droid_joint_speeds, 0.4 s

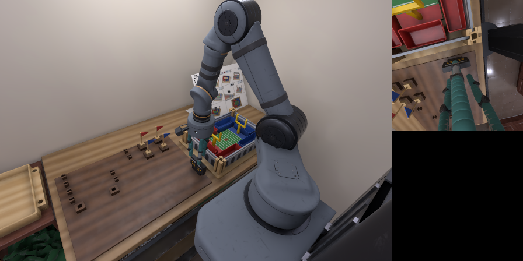R joints 49 -61 33 137 -3 12 70, 417 -62 116, -1 0 -100, -87 -49 0, 50. Torso joints 915. Base. Camera -5 326 719, 59 -51 -63, -61 -79 6

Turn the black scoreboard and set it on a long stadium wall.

[0.02, -0.03, 0.24, -0.02, 0.08, -0.25, 0.05, 0.61, 0.000, 0.000, 0.000, 0.000]
